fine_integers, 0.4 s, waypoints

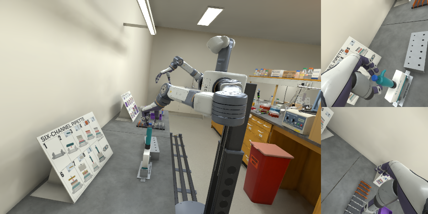R 375 -409 462, 0 0 -100, 100 0 0, 96, tips 15 -12 123, 21 106 124, 4 106 125, -13 107 122, -28 104 102. L 443 187 274, 0 1 -100, -80 60 1, 32, tips 14 -23 124, 24 -70 126, 6 -70 125, -10 -42 58, -22 -41 53. Base. Camera 434 1026 565, -4 -98 -22, -99 2 12
37542,-40910,46247,22209,22210,23,9600,1493,-1202,12307,2112,10564,12424,394,10632,12533,-1255,10668,12163,-2815,10435,10223,44262,18700,27430,-13963,28120,162,3218,1449,-2309,12421,2382,-7034,12566,571,-7021,12517,-992,-4215,5832,-2174,-4071,5279,0,0,0

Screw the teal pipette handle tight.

37588,-40889,46206,22211,22212,5,9600,1492,-1200,12307,2113,10562,12425,393,10631,12533,-1256,10666,12164,-2815,10434,10224,44379,18724,27548,-3363,31243,25,3247,1482,-2276,12425,2378,-7063,12564,570,-7060,12515,-989,-4127,6334,-2054,-3871,5872,-7,-2,-3
